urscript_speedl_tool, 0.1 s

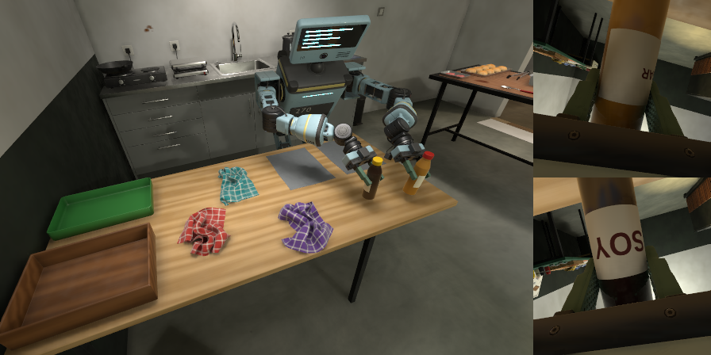R 363 556 731, 41 47 -78, 90 -6 44, 47. L 539 562 755, 19 48 -86, 96 8 25, 47. Base. Camera 681, -2 59 81, 100 4 0

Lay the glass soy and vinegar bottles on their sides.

speedl(in_tool([0.038, -0.028, -0.086, 0.16, 0.29, 0.47]), a=5) # right
rq_move(168) # right
speedl(in_tool([0.051, -0.005, -0.093, -0.17, 0.27, -0.42]), a=5) # left
rq_move(169) # left
set_base([0.000, 0.000, 0.00])
